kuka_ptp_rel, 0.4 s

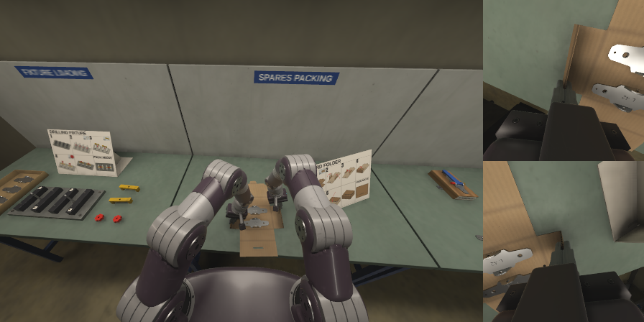R joints -6 50 25 80 -32 31 34, 489 -204 908, 0 -28 -96, 2 -96 28, 4. L joints -30 45 29 87 -28 31 56, 404 53 905, -1 28 -96, 2 -96 -28, 4. Torso joints 819. Base. Camera 26 0 1699, 72 1 -70, 1 -100 0

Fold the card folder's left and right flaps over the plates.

R: PTP_REL {A1 3.66, A2 -3.42, A3 -2.80, A4 4.63, A5 15.96, A6 -2.64, A7 -17.93}
R: GRIP(7.0)
L: PTP_REL {A1 3.30, A2 -5.35, A3 -0.97, A4 6.12, A5 10.77, A6 -6.20, A7 -12.96}
L: GRIP(7.0)
